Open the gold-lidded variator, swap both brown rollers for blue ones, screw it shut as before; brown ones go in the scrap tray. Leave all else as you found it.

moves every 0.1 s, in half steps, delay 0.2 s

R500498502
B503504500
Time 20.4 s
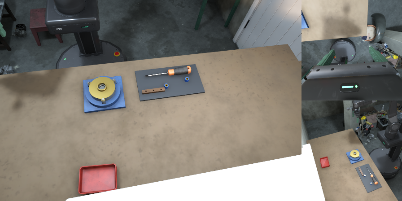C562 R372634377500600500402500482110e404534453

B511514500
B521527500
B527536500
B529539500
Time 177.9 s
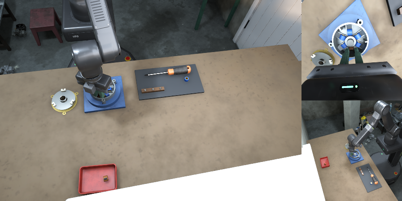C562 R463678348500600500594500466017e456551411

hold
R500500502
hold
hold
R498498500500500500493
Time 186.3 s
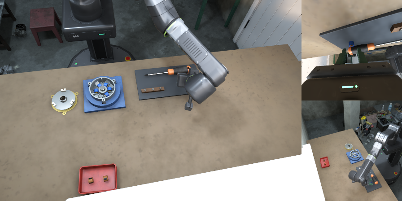C562 R552678375506571570400500508034e501592401

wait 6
R496498501
hold
hold
R498498502
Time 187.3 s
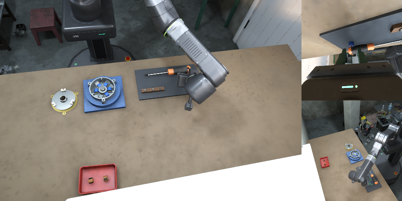C562 R552678375506571570400500508034e501592401

R498500502
R498510502
R496522501
R496524501
R496518501500500500479
R498510502
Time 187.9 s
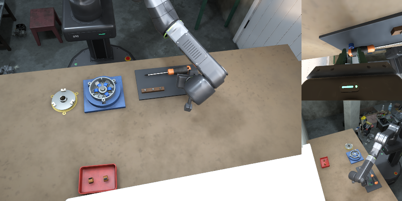C562 R552681375506571570400500508034e501593401

hold
hold
hold
hold
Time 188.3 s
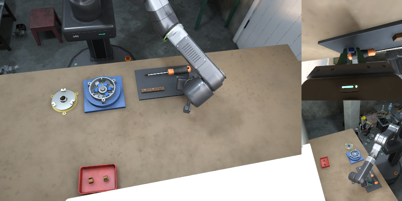C562 R552684375506571571400500508017e502595400

R498498500500500500494
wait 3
R498486500499488488500
R498476498496474474500
R497472497494454454500
R499478496494436436500
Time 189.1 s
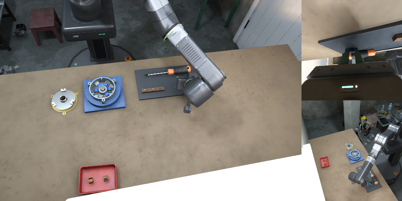C562 R552683375506570571400503505017e502595400

R499482496494426426500
R499486496494424426500
R499488494494424426500
R499490494494424424500
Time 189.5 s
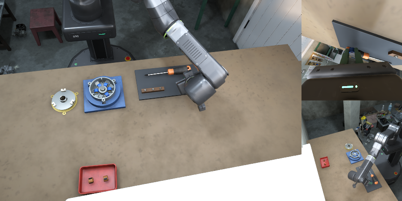C562 R552678373506571570418543464017e501593401

R499494494492424424500
R499496496492424424500
R499500496494424424500
R499502494494424424500
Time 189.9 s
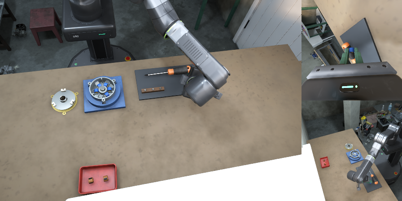C562 R552677372506571571483570431017e501594400

R499506494492424424500
R499508494492426426500
R499512494492426426500
R499514494493428428500
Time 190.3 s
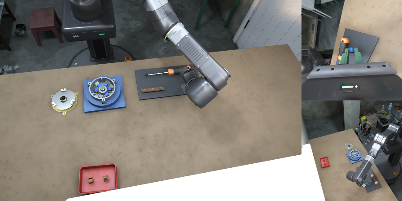C562 R552678370506571570567550444017e501596399

R499514496495440440500
R500514498497456456500
R498514500496476474500
R498510500498490490513
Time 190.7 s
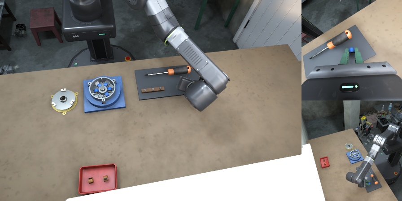C562 R553681369506571570597511481017e502598398

R498506500
hold
hold
hold
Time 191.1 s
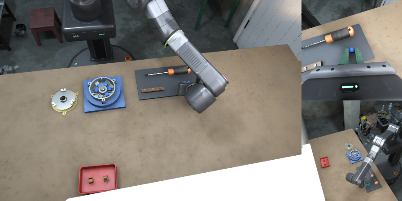C562 R553683369506571570600500492029e502600398

hold
R497478503
R497462503498504502500
R498466500488522519500
R500482498477542538500
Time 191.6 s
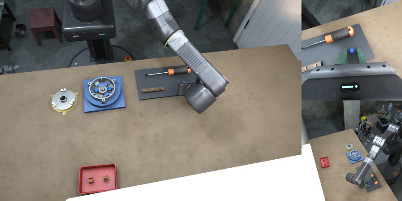C562 R553682369505571570600500492030e502599398

R500488498471554545500
R500492500468558544500
R500494502468560540500
R501496504467562536500
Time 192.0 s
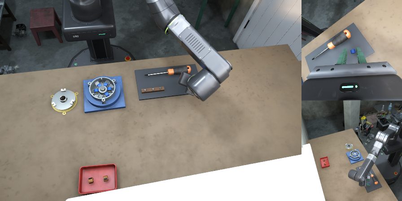C562 R553677368505583555589522459030e501585406

R499498504466566532500
R501500506465568528500
R501500504466568522500
R501502504467568517500
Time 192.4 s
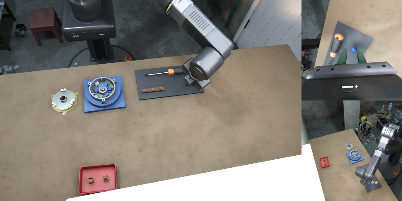C562 R553677369503595531552525418030e500575416

R498502502470562513500
R498502502475552507500
R498500500482536504500
R498500500488522501500
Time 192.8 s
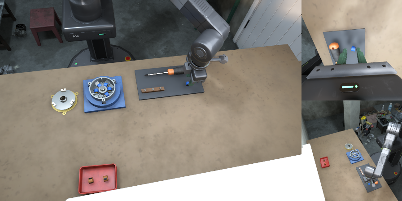C562 R554678369501600510511510401030e500570422

hold
R498498502498502500500
R498498500
hold
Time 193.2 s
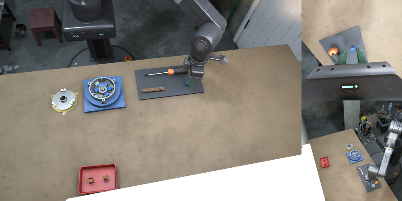C562 R554678369500600500492500400030e501568425

hold
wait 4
R500510498
R499522496
R497524497
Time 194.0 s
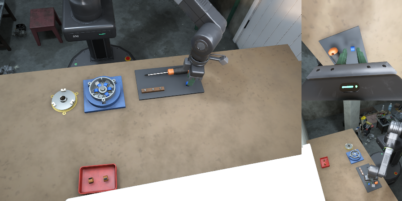C562 R554678369500600500492500400030e501568425

R498516498500502500480
R498506500
hold
R498498502
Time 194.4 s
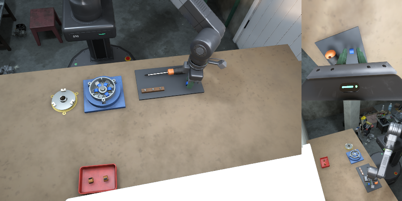C562 R554683368500600500491500400030e502570423

R498498502500500500496
hold
R498498502500500500495
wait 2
R498498500
hold
